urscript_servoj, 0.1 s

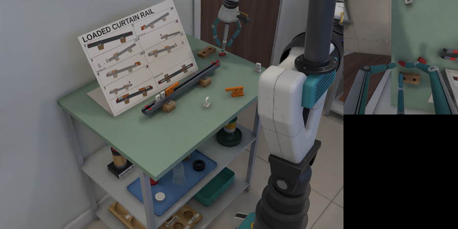R joints 117 77 -112 100 -95 80 143, 535 -446 50, 16 -10 -98, 51 86 0, 30, tips 0 -23 200, 19 10 200, -18 11 200. Torso joints 255. Camera -194 716 864, 50 -56 -66, -77 -64 -4
servoj([2.0359, 1.3517, -1.9484, 1.7389, -1.6658, 1.4012, 2.4927])
rq_move(211)
set_thumb([0.000, -0.023, 0.200])
set_index([0.019, 0.010, 0.200])
set_middle([-0.018, 0.011, 0.200])
set_torso([0.255])

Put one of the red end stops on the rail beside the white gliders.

servoj([2.0359, 1.3510, -1.9482, 1.7366, -1.6651, 1.4013, 2.4911])
rq_move(209)
set_thumb([0.000, -0.027, 0.199])
set_index([0.018, 0.010, 0.200])
set_middle([-0.017, 0.010, 0.200])
